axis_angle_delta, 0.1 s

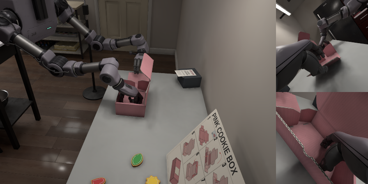R 705 -105 817, 1 0 -100, 82 58 1, 71, tips 15 3 124, 24 89 125, 5 89 125, -11 40 66, -27 38 59. L 629 163 853, 17 -59 -79, -21 76 -61, 30, tips 15 -24 124, 23 -70 125, 5 -70 125, -11 -40 66, -27 -38 60. Base. Camera 1084 -941 1506, -31 77 -56, 92 38 2

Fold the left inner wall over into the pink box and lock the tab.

right position: -0.6 0.0 -1.4; rotation: 0.92 0.03 0.40 0.5; gripper: 6.8; thumb: -0.1 0.4 0.0; index: 0.0 0.0 0.0; middle: 0.0 0.2 0.1; ring: 0.0 0.0 0.0; little: 0.0 0.0 -0.1
left position: 0.0 -0.8 -1.2; rotation: -0.97 -0.25 -0.01 1.9; gripper: 2.8; thumb: 0.0 -0.2 0.0; index: 0.0 0.2 0.0; middle: 0.0 0.2 0.0; ring: 0.0 0.0 0.1; little: 0.0 0.0 0.0
base: 0.0 0.0 0.0
